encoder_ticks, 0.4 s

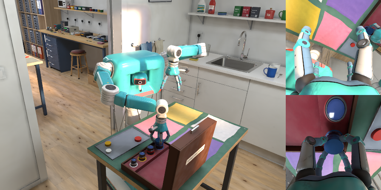R joints 78 39 -77 75 -94 81 83, 542 -178 74, 1 -1 -100, -85 53 -1, 42, tips 0 -26 123, 28 0 122, 0 29 122, -27 0 122. L joints 109 35 -71 94 -68 95 79, 389 26 319, 0 0 -100, 100 -9 0, 126, tips 0 73 123, 73 0 123, 0 -73 123, -73 0 123. Torso joints 436. Base. Camera 1367 -912 847, -74 54 -41, 58 81 2
2938,2494,1172,2905,978,2969,2997,42,0,-26,123,28,0,122,0,29,122,-27,0,122,3289,2445,1244,3120,1274,3130,2952,126,0,73,123,73,0,123,0,-73,123,-73,0,123,436,0,0,2048

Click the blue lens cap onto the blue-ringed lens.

2940,2496,1173,2908,978,2970,2999,27,0,1,108,-8,1,102,2,-7,101,7,0,103,3289,2445,1244,3120,1274,3130,2952,126,0,73,123,73,0,123,0,-73,123,-73,0,123,436,0,0,2048
